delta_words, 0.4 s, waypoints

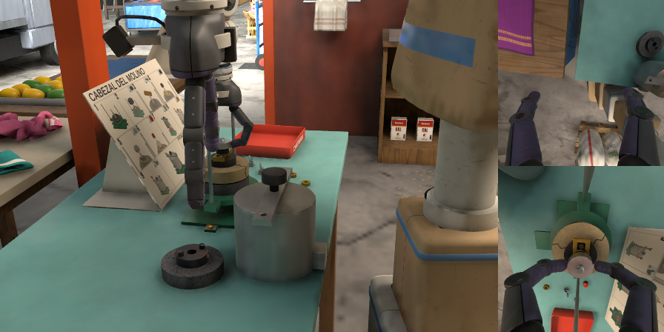R -70 381 1114, 0 100 0, -98 0 19, 38, tips 0 -28 130, 0 27 131. L -51 193 518, 0 100 0, 4 0 100, 126, tips 0 75 146, 0 -74 147. Base. Camera 522, -1 36 93, 100 3 0

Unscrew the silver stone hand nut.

R right 1 tipaway 0 close 10t500505501i500495500 L near 1 tipaway 0 B500500500
